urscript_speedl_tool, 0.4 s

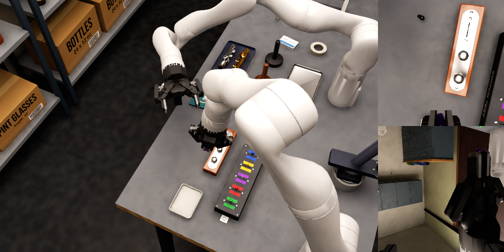R -45 911 701, 17 -8 -98, 99 0 17, 85. L 32 987 612, -12 99 9, 95 14 -27, 8. Camera 1143, -2 82 57, 100 2 0

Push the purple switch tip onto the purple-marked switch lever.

speedl(in_tool([0.000, 0.000, 0.000, 0.00, 0.00, 0.00]), a=5) # right
rq_move(1) # right
speedl(in_tool([-0.001, 0.101, 0.025, 0.00, -0.53, 0.51]), a=5) # left
rq_move(255) # left
